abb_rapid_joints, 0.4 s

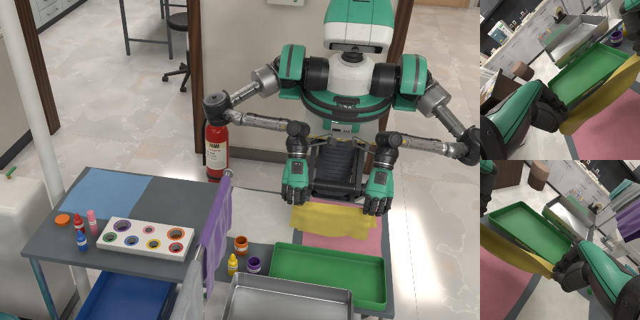R joints 75 50 -69 119 48 -81 62, 501 -113 150, 0 4 -100, 100 8 0, 0, tips 15 35 123, 21 45 124, 5 42 123, -13 47 122, -28 49 109. L joints 67 43 -61 119 43 -86 60, 501 89 149, 1 -3 -100, -100 9 -1, 0, tips 17 -34 123, 21 -46 124, 5 -43 123, -13 -47 122, -28 -49 109. Torso joints 258. Base. Camera 1622 -86 1115, -79 -15 -59, -19 98 1
T_ROB_R: MoveAbsJ [74.6,49.9,-68.7,119.5,48.5,-80.7,62.0], vmax, fine, tool0;
T_ROB_R: g_MoveTo 0.0;
T_ROB_R: Set_thumb [15.3,34.7,122.9];
T_ROB_R: Set_index [20.9,44.7,123.7];
T_ROB_R: Set_middle [4.9,42.2,122.8];
T_ROB_R: Set_ring [-12.8,46.8,121.6];
T_ROB_R: Set_little [-27.7,49.0,109.0];
T_ROB_L: MoveAbsJ [67.3,43.2,-61.4,118.5,42.7,-86.2,59.7], vmax, fine, tool0;
T_ROB_L: g_MoveTo 0.0;
T_ROB_L: Set_thumb [16.6,-33.7,123.1];
T_ROB_L: Set_index [21.4,-46.4,124.4];
T_ROB_L: Set_middle [4.6,-42.9,123.3];
T_ROB_L: Set_ring [-12.8,-47.3,122.0];
T_ROB_L: Set_little [-27.6,-49.0,109.1];
Set_torso [258.0];
Set_base [0.0,0.0,0.0];

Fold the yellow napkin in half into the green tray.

T_ROB_R: Set_thumb [21.2,73.6,101.0];
T_ROB_R: Set_index [17.7,24.1,111.6];
T_ROB_R: Set_middle [5.0,34.8,118.2];
T_ROB_R: Set_ring [-12.8,47.6,121.4];
T_ROB_R: Set_little [-27.2,49.6,108.7];
T_ROB_L: MoveAbsJ [67.3,43.3,-61.4,118.5,42.7,-86.2,59.6], vmax, fine, tool0;
T_ROB_L: Set_thumb [21.4,-73.6,101.1];
T_ROB_L: Set_index [17.3,-22.8,111.6];
T_ROB_L: Set_middle [5.3,-34.6,118.0];
T_ROB_L: Set_ring [-12.7,-48.0,121.9];
Set_base [0.0,0.1,0.0];
